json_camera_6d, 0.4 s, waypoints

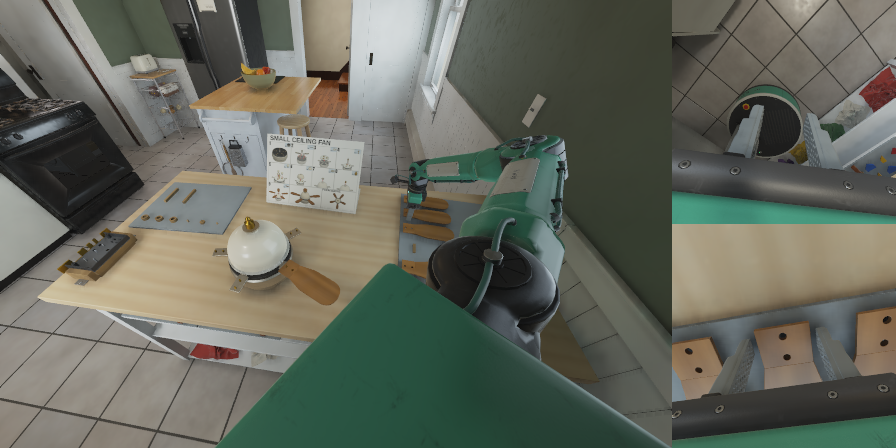R 314 -51 969, 0 71 71, 22 -69 69, 65. L -521 517 15, 0 71 71, -45 -63 63, 42. Base. Head -47 45. Camera 675, 0 -71 -71
{"right": {"position": [0.314, -0.051, 0.969], "rotation": [-0.974, -0.161, 0.156, 0.225, -0.689, 0.689], "gripper": 0.065}, "left": {"position": [-0.521, 0.517, 0.015], "rotation": [-0.894, 0.313, -0.321, -0.448, -0.632, 0.632], "gripper": 0.042}, "base": [0.000, 0.000, 0.000], "head": [-0.821, 0.786]}

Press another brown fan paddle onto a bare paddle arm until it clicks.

{"right": {"position": [0.314, -0.051, 0.969], "rotation": [-0.975, -0.160, 0.157, 0.224, -0.687, 0.691], "gripper": 0.041}, "left": {"position": [-0.521, 0.517, 0.015], "rotation": [-0.894, 0.313, -0.321, -0.448, -0.633, 0.632], "gripper": 0.042}, "base": [0.000, 0.000, 0.000], "head": [-0.820, 0.786]}
